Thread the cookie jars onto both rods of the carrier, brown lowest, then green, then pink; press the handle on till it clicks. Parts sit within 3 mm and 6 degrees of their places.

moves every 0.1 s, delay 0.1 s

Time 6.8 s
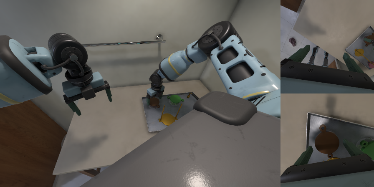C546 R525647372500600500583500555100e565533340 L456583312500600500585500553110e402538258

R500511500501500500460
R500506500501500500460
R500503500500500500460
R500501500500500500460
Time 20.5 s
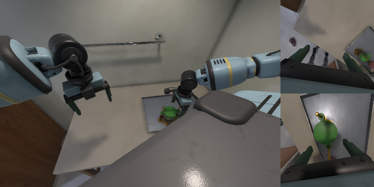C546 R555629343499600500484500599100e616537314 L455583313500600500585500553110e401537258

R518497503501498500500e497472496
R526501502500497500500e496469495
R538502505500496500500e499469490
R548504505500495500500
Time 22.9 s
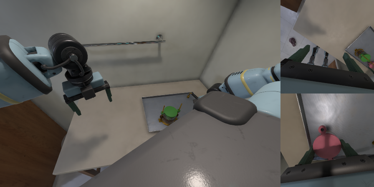C546 R601651347501600501469499595080e622534307 L456583312500600500585500553110e402538258

R500501500500500500490
R500501500500500500490
hold
hold
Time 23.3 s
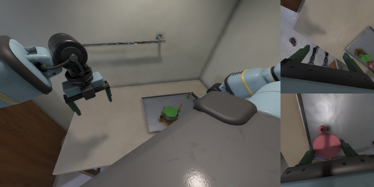C546 R601651347501600501469499595080e622534307 L456583312500600500585500553110e402538258

R500485500
R499468500
R496453500500501500500
R491448498499502500500
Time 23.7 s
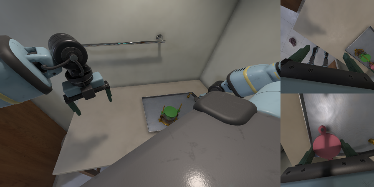C546 R600645347501600501469499595080e621528306 L456583312500600500585500553110e401538258

R485446498499503500500
R479449498500504500500
R472453497500504500500e489468488
R466458496499504500500e487473492
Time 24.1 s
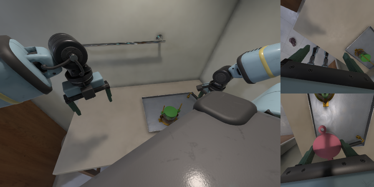C546 R594622347501600501474499597080e618510300 L456583312500600500585500553110e401538258

R459465495499504500500e487479498
R453471495500504500500e486485503
R449479495500504500500e484490510
R448488494499504501500e481495517
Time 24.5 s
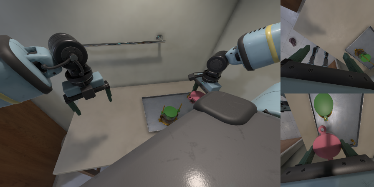C546 R577606345501600501480499598080e611500299 L456583312500600500585500553110e402537258

R446496494500503501500e476497523
R448504494500503500500e470499529
R460512496e472502527
R474515498500501501500
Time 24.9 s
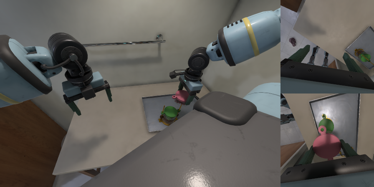C546 R554604342502600500485500599080e601498309 L456583312500600500585500553110e402538258

R488512499
R497504500
hold
hold
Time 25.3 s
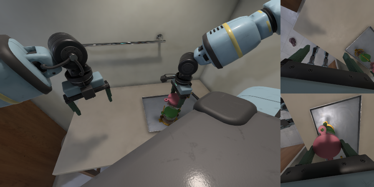C546 R547608341501600500486500599080e595500314 L456583312500600500585500553110e402537258

R500510501
R500519501501500501500
R500522501
R500521500
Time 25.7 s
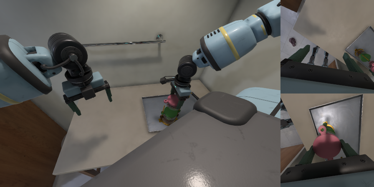C546 R547612342501600500486500599080e594502316 L456583312500600500585500553110e402537258

R500517500
R500513500e493506508
R500512500e493504507
R500513500e493505507
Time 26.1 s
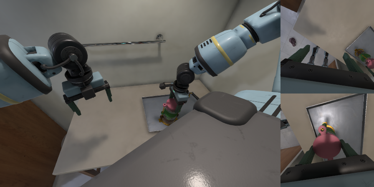C546 R547620342500600501486499599080e591505321 L456583312500600500585500553110e402537258

R500513500
R500511500
R500508500
R500506500
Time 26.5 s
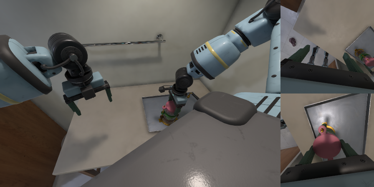C546 R547625342500600501486499599080e588508324 L456583312500600500585500553110e402537258

R500503500
hold
hold
R500501500500500500520
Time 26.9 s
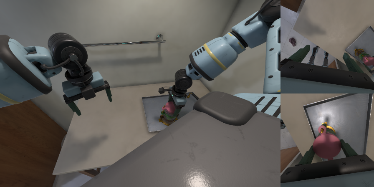C546 R547627342500600501486499599080e588509325 L456583312500600500585500553110e402537258

hold
hold
hold
R500493500
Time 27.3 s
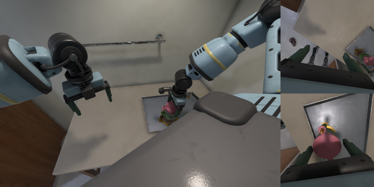C546 R547627342500600501486499599100e588509325 L456583312500600500585500553110e402537258

R501481500
R506472504500502500500
R515470511500505500500
R526476518500512500500e523493480
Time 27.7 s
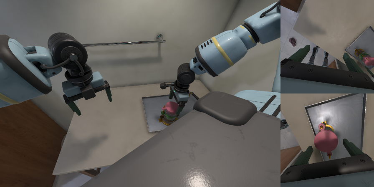C546 R549618343500600501488499599100e592505320 L456583312500600500585500553110e402537258

R535485525500520500500e521497483
R540492529500525500460e519502487
R541497529499528500460e515506492
R541500529500529500460e512508496
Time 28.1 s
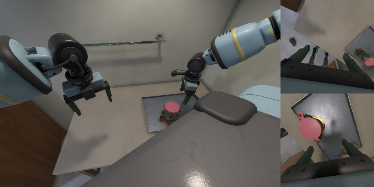C546 R564612354500600501518499598087e602504313 L456583312500600500585500553110e401538258

R542505530500529499472e509511500
R541509530500529499500e507514504
R541513529500529500500e506518507
R540515529500529500500
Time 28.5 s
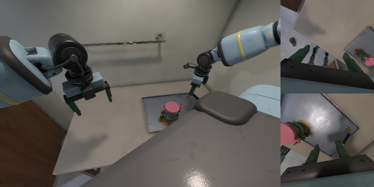C546 R582615367500600500559500581052e606510313 L456583312500600500585500553110e401538258

R538522526500529499500
R534528523500526499500
R528533521501523500500e501533513
R521535515501517500500e497529513
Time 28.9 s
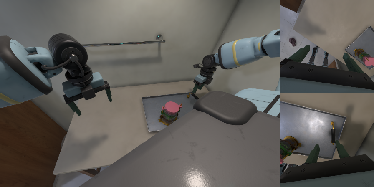C546 R598625378501600500586500551052e608521317 L456583312500600500585500553110e401538258

R512531508500510500500
R504520504
R501509500
R499501500501500500500
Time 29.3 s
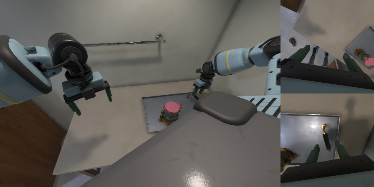C546 R603636380500600500592500539052e607532321 L456583312500600500585500553110e401537258

hold
R500500500
R500506500
R499515500
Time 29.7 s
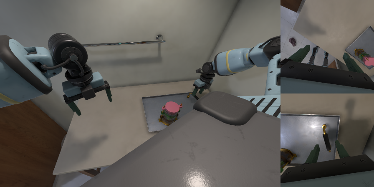C546 R602636381500600500592500539052e608532321 L456583312500600500585500553110e402538258

R500521500500500499500
R500522500
R500519500
R500513500
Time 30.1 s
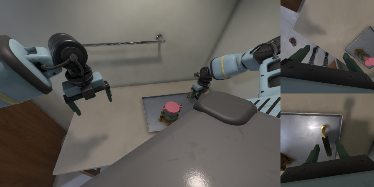C546 R602645380501600500592499539052e606537324 L456583312500600500585500553110e402538258

R500508501501500500460
R500504500500500500460
R500502500500500500460
R500501500500500500463
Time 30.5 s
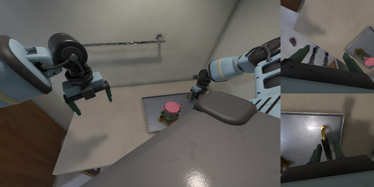C546 R602648381501600500592499539029e605539325 L456583312500600500585500553110e402538258

hold
hold
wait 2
R498489499
R495477497500499500500e505480493
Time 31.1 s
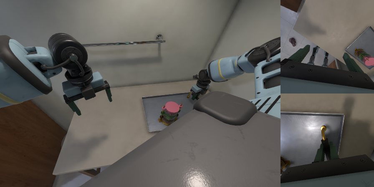C546 R602648381501600501592499539017e604539325 L456583312500600500585500553110e402538258

R485469491500494500500e503470493
R477467485500488500500e500465492 Le501499500
R471465480499482500500e499464490
R469467477499476500500e498466489
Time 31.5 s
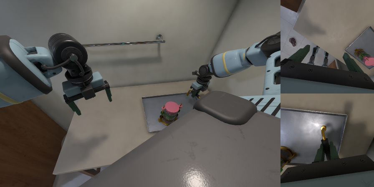C546 R596637378501600502588498547017e606528322 L455583312500600500585500553110e401538258

R466466476499472500500e496466488
R466468476499472500500e495469488
R465469475499472500500e495472488
R465470475499471500500e496474487
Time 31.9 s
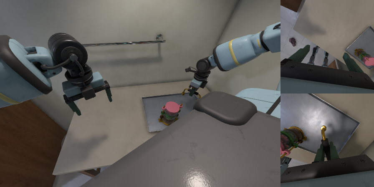C546 R583622367501600501564499577017e604513316 L456583312500600500585500553110e402538258

R464471475499472501500e495477488
R463472475499472501500 L500501500
R463474474500472500500
R462476474500472500500
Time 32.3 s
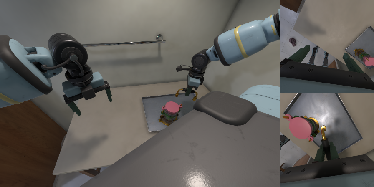C546 R567609356501600500527500596017e602503311 L456583312500600500585500553110e402538258

R462481473499476501500e491488497
R464487475499482501500e487489501
R473500481499489500500e485495507
R484510489499495500500e488501510
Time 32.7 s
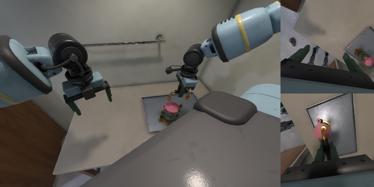C546 R551601345500600500491500600017e598497310 L456583312500600500585500553110e401538258

R493510495
R498504499500500501500
hold
hold
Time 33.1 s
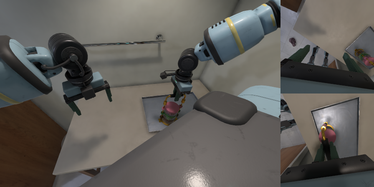C546 R546605342500600499487501599017e594497313 L456583312500600500585500553110e401538258

R500503501501500500500
R500506501
R500507500
R500506500
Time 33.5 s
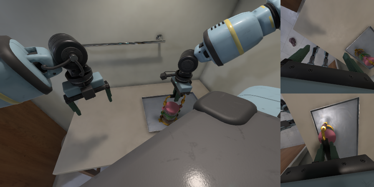C546 R546606342500600500487500599017e594498313 L456583312500600500585500553110e402538258

R500507500
R500508500501500500500
R500508500
R500507500
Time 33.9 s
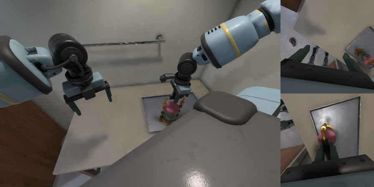C546 R546609342500600501487499599017e593499315 L456583312500600500585500553110e401538258

R500504500
hold
hold
hold
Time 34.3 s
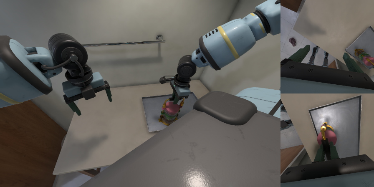C546 R546611342500600501487499599017e592500316 L456583312500600500585500553110e401538258

R500504500
R500509500
R500511500
R500514500
Re492504507
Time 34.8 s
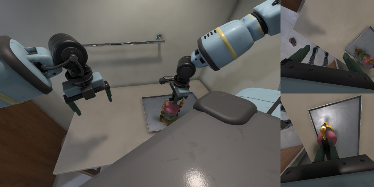C546 R546612343500600502486499599017e591500318 L456583312500600500585500553110e402538259

R501511500
R501505500
R501500500
R501496500
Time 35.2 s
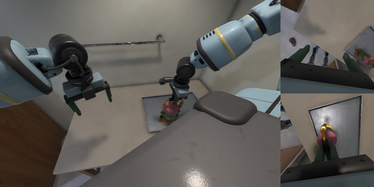C546 R546613343500600501486499599017e591500318 L456584312500600500585500553110e402538258

R500492500
hold
R499495500
hold
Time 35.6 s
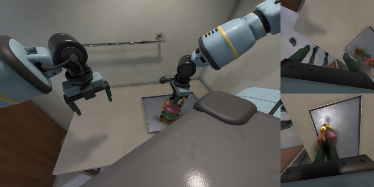C546 R546611342500600501487499599017e592499316 L456583312500600500585500553110e401538258

hold
R500502500
R500505500
R500504500
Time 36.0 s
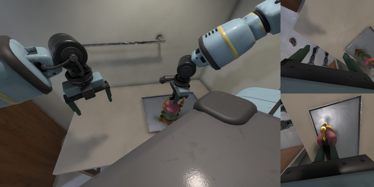C546 R546611342500600501486499599017e591499316 L456583312500600500585500553110e401538258

R500501500500500500540
R500501500500500500540
R500501500499500500538
hold
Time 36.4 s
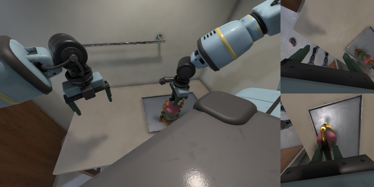C546 R546613342500600501486499599036e591500317 L456583312500600500585500553110e401538258

R500500499500500500500
R500500499
R500498500
R500488500
